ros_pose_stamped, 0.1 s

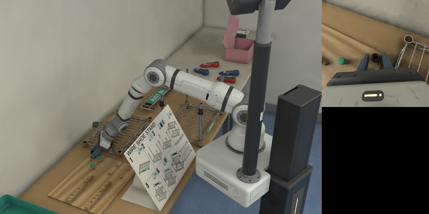R 693 379 30, 38 53 -76, 81 -58 0, 38. Base. Camera -720 1080 1196, 67 -54 -51, -65 -76 -3
pose: {position: {x: 0.6929, y: 0.3788, z: 0.0303}, orientation: {x: -0.833, y: -0.428, z: -0.311, w: 0.159}}
gripper: {position: 0.0381}
base: {forward: 0.0000, left: 0.0000, turn_left: 0.000}

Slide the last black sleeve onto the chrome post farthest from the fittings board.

pose: {position: {x: 0.6931, y: 0.3788, z: 0.0310}, orientation: {x: -0.833, y: -0.428, z: -0.311, w: 0.159}}
gripper: {position: 0.0161}
